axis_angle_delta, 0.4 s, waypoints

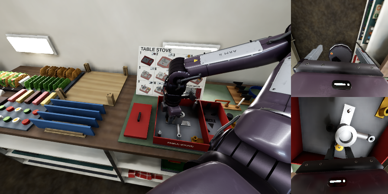R 345 -357 48, -1 0 -100, -90 43 1, 31. L 354 448 162, 0 0 -100, 71 -71 0, 110. Base. Head -36 43. Camera 121 -48 538, 59 -43 -68, -59 -81 0

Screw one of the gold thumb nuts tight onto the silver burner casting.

right position: 0.1 0.0 0.0; rotation: 0.01 0.00 1.00 26.7; gripper: 2.0
left position: 0.0 0.0 0.0
base: 0.0 0.0 0.0
